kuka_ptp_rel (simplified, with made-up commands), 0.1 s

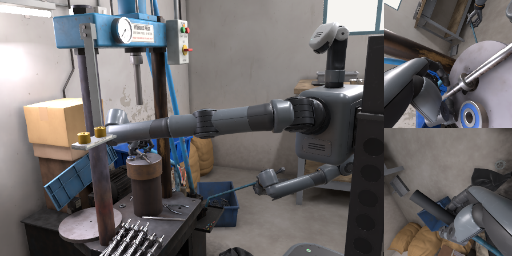R joints -4 11 -54 90 -49 -91 -90, 432 -154 512, 79 -61 0, -12 -16 -98, 17, tips 17 30 124, 25 64 125, 6 64 125, -14 64 121. L joints 72 54 -90 15 -21 90 46, 687 393 758, 37 -14 -92, 13 99 -10, 14, tips 17 -25 107, 26 -67 109, 6 -44 75, -13 -41 66. Torso joints 405. Base. Camera -315 1150 1168, 66 -71 -24, -74 -67 -4

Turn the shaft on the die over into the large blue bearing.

R: GRIP(17.3)
L: PTP_REL {A1 0.29, A2 0.54, A3 0.35, A4 0.76, A5 -0.10, A6 -0.29, A7 0.48}
L: GRIP(8.2)
L: SET_index({index_x 0.0, index_y -1.8, index_z 0.4})
